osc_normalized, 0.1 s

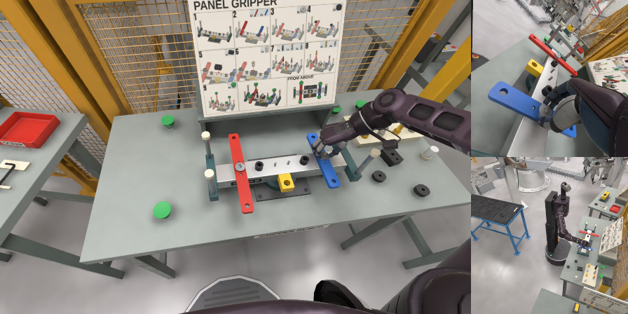R 451 -322 90, 0 0 -100, 18 98 0, 21, tips 12 22 105, 19 55 105, 5 55 105, -9 36 47, -18 35 43. Base. Head -8 55. Camera 122 -13 605, 57 -8 -82, -14 -99 0

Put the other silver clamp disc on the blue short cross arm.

[-0.001, 0.001, -0.002, 0.000, 0.000, 0.000, 0.87, 0.000, 0.000, 0.000, 0.000, 0.000, 0.000, 0.000, 0.000, 0.000, 0.000, 0.000, 0.000, 0.000, 0.000, 0.000, 0.000, 0.000, 0.000, 0.000, 0.000]
